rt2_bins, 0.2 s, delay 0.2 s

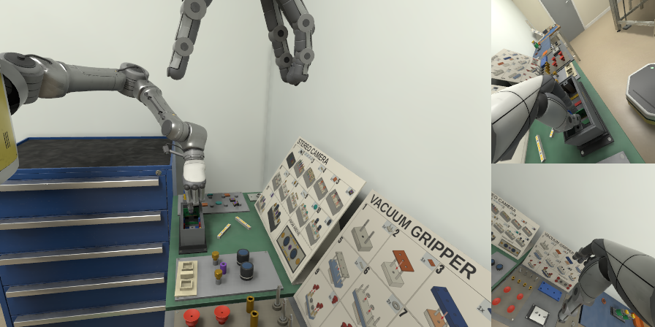R 569 -336 499, 0 0 -100, 100 0 0, 104, tips 9 -10 133, 25 112 135, 7 113 135, -11 113 131. L 526 202 61, 1 -1 -100, -4 100 -1, 0, tips 17 -43 133, 18 -60 135, 7 -49 71, -11 -45 63. Base. Camera 516 -672 509, 19 93 -32, 98 -18 4

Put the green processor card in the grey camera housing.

0 128 128 128 128 128 128 0 128 128 128 128 128 128 128 128 128 128 128 128 128 128 128 128 128 128 243 128 129 128 128 128 128 128 128 128 128 128 128 128 128 128
